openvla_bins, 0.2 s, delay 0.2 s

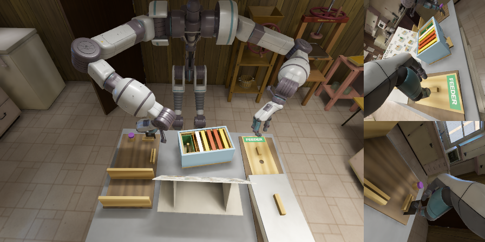R -190 51 1109, 2 21 98, -100 -7 4, 4, tips 28 36 153, 30 81 154, 7 40 124. L 430 52 1046, 14 82 56, 88 -37 31, 31, tips 21 -32 153, 30 -84 155, 6 -84 154. Base. Camera 954, 0 -68 -73

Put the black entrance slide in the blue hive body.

128 135 136 128 128 128 10 128 128 128 128 128 128 128 128 126 128 128 128 128 128 128 66 128 128 128 128 128 128 128 128 128 128 128 128
